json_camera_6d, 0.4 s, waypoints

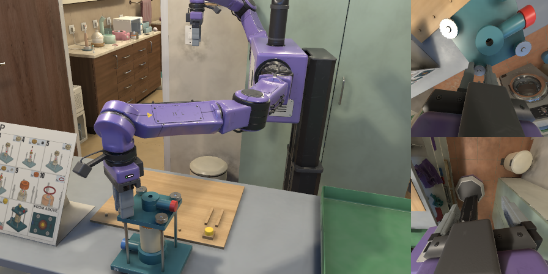R -38 -414 1595, -3 91 41, 6 -41 91, 94. L -185 161 841, -2 91 41, 54 35 -77, 25. Base. Camera 676, 3 -91 -41
{"right": {"position": [-0.038, -0.414, 1.595], "rotation": [-0.998, -0.047, 0.043, 0.058, -0.408, 0.911], "gripper": 0.094}, "left": {"position": [-0.185, 0.161, 0.841], "rotation": [0.844, -0.200, 0.499, 0.537, 0.354, -0.766], "gripper": 0.025}, "base": [0.000, 0.000, 0.000]}

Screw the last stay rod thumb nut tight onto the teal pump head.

{"right": {"position": [-0.038, -0.414, 1.595], "rotation": [-0.998, -0.047, 0.043, 0.059, -0.407, 0.911], "gripper": 0.094}, "left": {"position": [-0.184, 0.162, 0.841], "rotation": [0.986, -0.042, 0.161, 0.164, 0.412, -0.896], "gripper": 0.000}, "base": [0.000, 0.000, 0.000]}
